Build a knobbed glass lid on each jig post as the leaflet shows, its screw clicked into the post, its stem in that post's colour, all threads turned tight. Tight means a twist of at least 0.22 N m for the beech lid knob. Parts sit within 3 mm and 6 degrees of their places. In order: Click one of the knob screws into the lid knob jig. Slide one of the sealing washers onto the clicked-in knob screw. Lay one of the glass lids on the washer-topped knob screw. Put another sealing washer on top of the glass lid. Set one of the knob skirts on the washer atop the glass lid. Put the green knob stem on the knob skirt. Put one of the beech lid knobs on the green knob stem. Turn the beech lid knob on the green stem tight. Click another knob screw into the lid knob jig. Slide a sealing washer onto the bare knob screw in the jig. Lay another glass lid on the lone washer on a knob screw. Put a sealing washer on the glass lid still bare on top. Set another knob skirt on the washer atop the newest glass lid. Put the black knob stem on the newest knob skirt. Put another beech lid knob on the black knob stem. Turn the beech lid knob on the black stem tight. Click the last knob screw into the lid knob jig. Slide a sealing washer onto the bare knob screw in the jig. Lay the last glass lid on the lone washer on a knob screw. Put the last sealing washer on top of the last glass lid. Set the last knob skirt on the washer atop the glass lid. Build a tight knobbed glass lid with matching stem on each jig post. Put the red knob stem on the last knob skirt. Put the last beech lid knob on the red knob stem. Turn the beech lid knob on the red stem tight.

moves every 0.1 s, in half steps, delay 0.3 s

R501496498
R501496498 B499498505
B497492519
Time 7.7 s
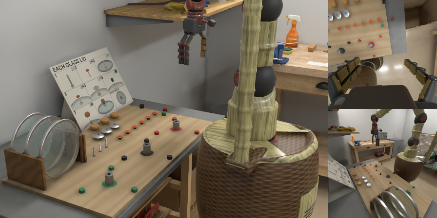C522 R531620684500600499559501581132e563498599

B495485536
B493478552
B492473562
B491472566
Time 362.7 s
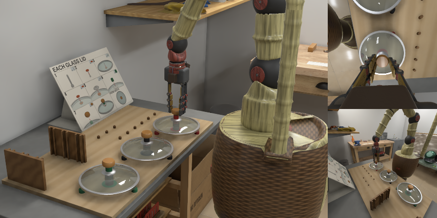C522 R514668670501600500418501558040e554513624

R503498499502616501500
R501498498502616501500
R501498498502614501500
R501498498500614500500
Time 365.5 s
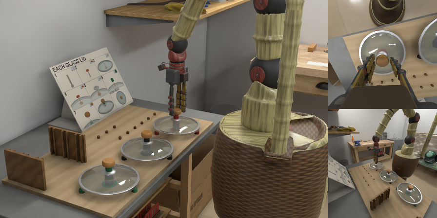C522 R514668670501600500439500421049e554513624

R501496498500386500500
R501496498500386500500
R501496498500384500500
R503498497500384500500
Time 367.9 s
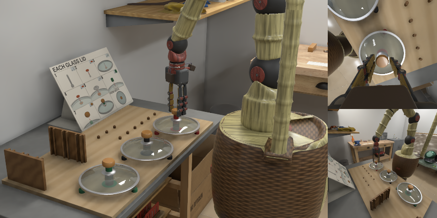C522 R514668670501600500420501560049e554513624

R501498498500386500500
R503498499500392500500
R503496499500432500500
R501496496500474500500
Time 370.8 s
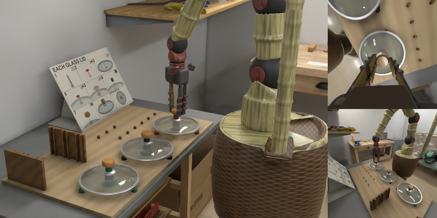C522 R514668670501600499440501580040e553513624

R501498498502614501500
R501498498502614501500
R501498498501614503500
R501498498501612503500
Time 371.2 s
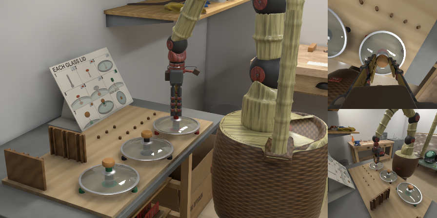C522 R514668670501600499518500598040e553513624

R501498498500612500500
R501498498500614500500
R501498498502614501500
R503498499502614501500
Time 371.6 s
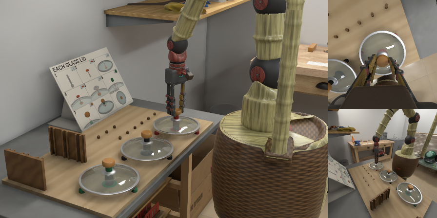C522 R514668670500600500585500553040e553513624

R503498499502614501500
R503498499500614500500
R503498499500614500500
R503498499502614501500
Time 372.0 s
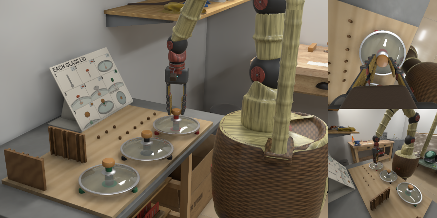C522 R514668670501600500593499464040e553513624

R503498499502614501500
R501498498502614501500
R503496499500614500500
R503496499500614500500
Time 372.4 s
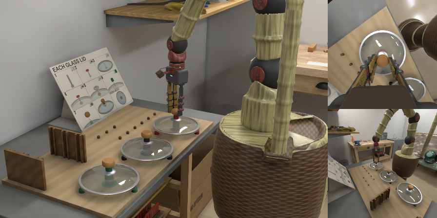C522 R514668670501600500536500407040e553513624

R503496499502606501510
R503496499502568501509
hold
hold
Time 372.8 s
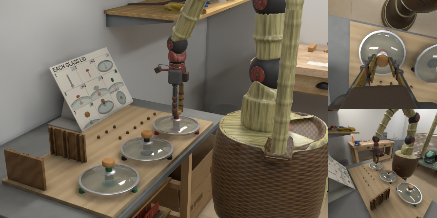C522 R514668670501600499465499406040e554513624

R501496498
hold
hold
hold
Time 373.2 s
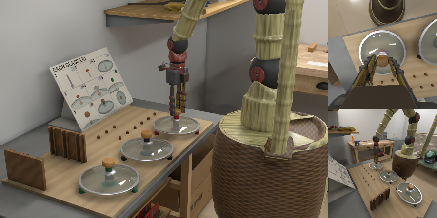C522 R515668670500600500439500421049e554513624

R503496499500454500500
R503496499500408500500
R501498498500386500500
R501498496500386500500
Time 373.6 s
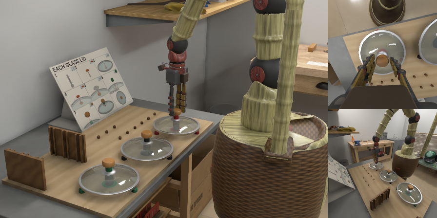C522 R514668670500600500442500419049e554513624

R501496496500386500500
R503496499500386500500
R501496498500384500500
R501498498501384498500
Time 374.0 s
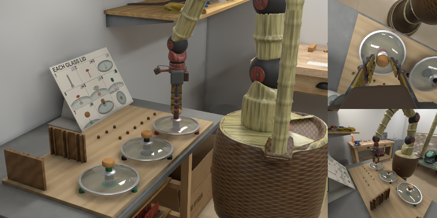C522 R514668670500600500508500400049e554513624

R501496498501386498500
R503496499500386500500
R503496499498386499500
R503498499500386500500
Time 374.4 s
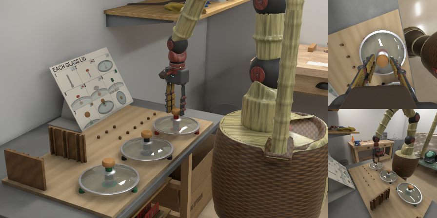C522 R514668670500600500580500440049e553513624

R501498498500384500500
R501498496500384500500
R501496498500386500500
R501496498500386500500
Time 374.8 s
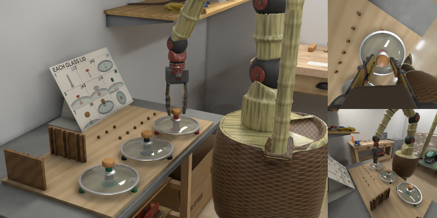C522 R514668670500600500598500518049e553513624

R503496499500386500500
R503498499501384498500
R501498498501384498500
R501498496500386500500
